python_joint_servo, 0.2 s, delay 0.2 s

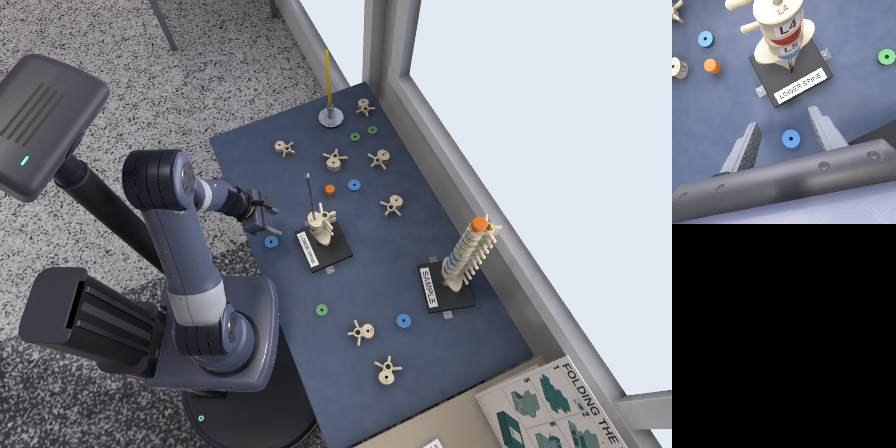R joints -92 33 117 -51 36 123, 149 338 167, 45 10 -89, 22 -98 1, 60. Torso joints 535. Base. Camera 371 -187 1287, -4 42 -91, 100 3 -3
arm.servo_j([-1.610, 0.580, 2.043, -0.891, 0.629, 2.153])
arm.gripper.move(0.060)
torso.move(0.535)
base.move(0.000, 0.000, 0.000)

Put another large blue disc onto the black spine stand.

arm.servo_j([-1.784, 0.898, 1.754, -0.699, 0.966, 2.608])
